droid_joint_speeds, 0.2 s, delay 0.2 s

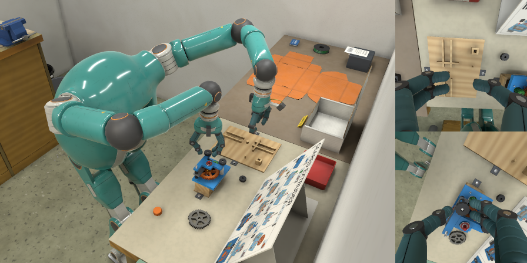R joints 129 37 -83 96 108 -85 48, 434 39 973, 0 0 -100, 80 60 0, 30, tips 0 -24 145, 12 23 147, -12 23 147. L joints 124 75 -89 100 -72 88 -34, 513 239 986, 0 0 -100, 11 -99 0, 36, tips 0 27 129, 12 -25 131, -12 -26 130. Torso joints 410. Base. Camera 937 -683 1783, -46 62 -64, 80 61 1

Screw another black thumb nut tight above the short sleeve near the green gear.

[-0.07, 0.00, 0.05, 0.02, -0.07, -0.02, -0.50, 0.77, 0.000, 0.000, 0.000, 0.000, 0.000, 0.000, 0.000, 0.000, 0.000, 0.00, 0.00, 0.00, 0.00, 0.00, 0.00, 0.00, 0.71, 0.000, 0.000, 0.000, 0.000, 0.000, 0.000, 0.000, 0.000, 0.000, 0.000, 0.000, 0.000, 0.00]
